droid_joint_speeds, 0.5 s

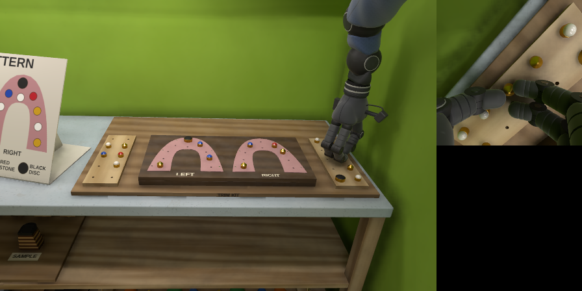R joints 82 34 -124 59 -52 12 -33, 900 -447 30, 0 0 -100, -90 43 0, 5, tips 0 -16 159, 15 14 161, -15 10 160. Torso joints 939. Base. Camera 10 -442 484, 82 33 -47, 39 -92 4

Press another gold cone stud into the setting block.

[0.12, 0.11, 0.06, 0.41, -0.09, -0.19, 0.31, 0.99, 0.000, 0.000, 0.000, 0.000, 0.000, 0.000, 0.000, 0.000, 0.000, 0.002, 0.000, 0.000, 0.000]
